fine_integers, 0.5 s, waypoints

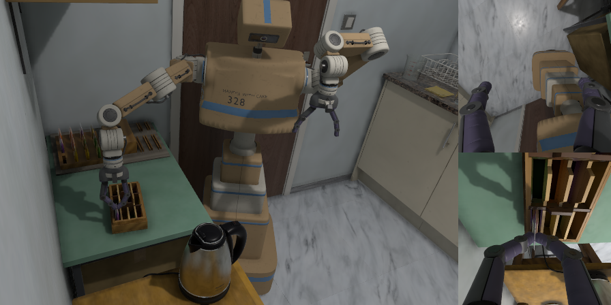R 539 -447 88, 21 5 -98, -33 95 -2, 0, tips 0 -7 145, 0 6 146. L 352 209 339, 0 0 -100, 0 -100 0, 126, tips 0 75 146, 0 -74 147. Base. Camera 1469 -153 937, -84 5 -54, 0 99 10
53882,-44747,8816,-4849,28860,295,0,0,-651,14505,0,644,14564,35199,20918,33855,-31412,-1,32,12610,0,7456,14601,0,-7404,14655,0,0,0

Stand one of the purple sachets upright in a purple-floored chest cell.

53836,-44704,8789,-4829,28943,574,0,0,1440,13306,0,-2449,12568,35224,20913,33852,-31413,-3,46,12610,0,7456,14601,0,-7404,14655,-8,-7,0
